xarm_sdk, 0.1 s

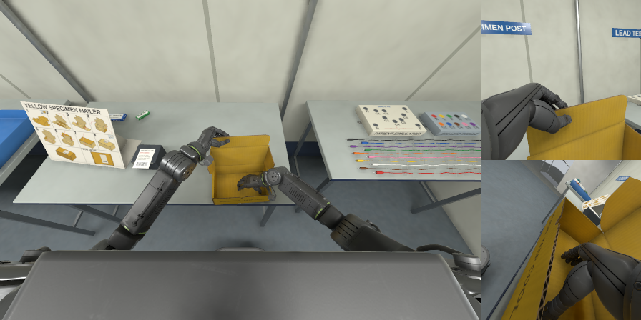R 417 -40 792, 1 4 -100, 20 98 4, 81, tips 12 -12 102, 18 89 104, 3 90 105, -10 90 102, -23 88 86. L 495 53 1075, 37 -67 -65, -89 -7 -44, 0, tips 17 -33 104, 23 -44 106, 3 -42 105, -11 -39 103, -23 -40 92. Base. Head 0 57. Camera 118 1 1528, 54 0 -84, 0 -100 0
right.set_servo_cartesian([417.2, -39.6, 792.4, 177.8, 0.3, 168.4])
right.set_gripper_position(850)
right.move_thumb(12.4, -12.1, 101.8)
right.move_index(18.0, 89.4, 104.1)
right.move_middle(3.1, 90.2, 105.2)
right.move_ring(-10.3, 90.1, 101.6)
right.move_little(-23.4, 88.0, 85.6)
left.set_servo_cartesian([495.2, 53.0, 1075.0, -145.7, -38.4, -108.7])
left.set_gripper_position(0)
left.move_thumb(16.7, -33.4, 103.8)
left.move_index(22.6, -44.5, 105.8)
left.move_middle(3.2, -41.7, 104.7)
left.move_ring(-10.9, -39.1, 102.6)
left.move_little(-22.8, -40.3, 92.0)
base.move(0.0, 0.0, 0.0)
head.move(0.3, 57.5)

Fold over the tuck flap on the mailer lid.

right.set_servo_cartesian([416.2, -40.4, 783.4, 177.8, -0.1, 168.1])
right.set_gripper_position(789)
right.move_thumb(13.6, -6.4, 103.8)
right.move_index(18.7, 89.1, 104.3)
right.move_middle(1.7, 82.9, 107.1)
right.move_little(-24.2, 88.2, 85.4)
left.set_servo_cartesian([482.7, 50.8, 1061.7, -131.5, -32.4, -117.5])
left.set_gripper_position(3)
left.move_thumb(13.6, -52.4, 95.8)
left.move_index(16.1, -29.8, 99.1)
left.move_middle(3.7, -37.3, 102.4)
left.move_ring(-10.2, -36.0, 101.1)
left.move_little(-22.7, -40.2, 91.9)
base.move(0.0, 0.1, 0.0)
